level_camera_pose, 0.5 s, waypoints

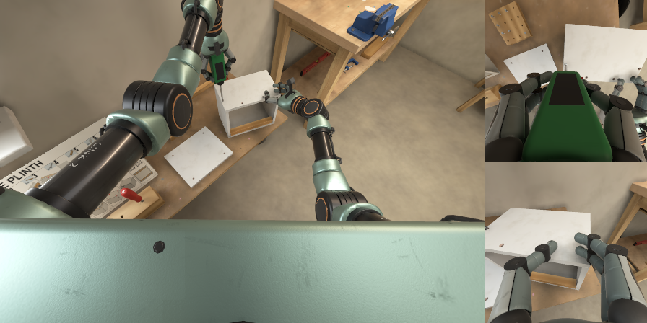R 116 601 597, -49 38 78, 84 -2 54, 26, tips 0 -22 146, 12 20 146, -12 22 147. L -82 491 566, 1 100 3, 93 -2 37, 35, tips 0 26 144, 12 -26 146, -12 -26 146. Base. Camera 822, 0 90 43, 100 0 0
R529650399451538578584498554026t500500500i500500500m500500500 L479623391501600503593498537035t500500500i500500500m500500500 B500500500

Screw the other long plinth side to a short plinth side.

R529654399451541577584500554029m500504501 L479629391501600500593499535020t500459476i500535485m500535484
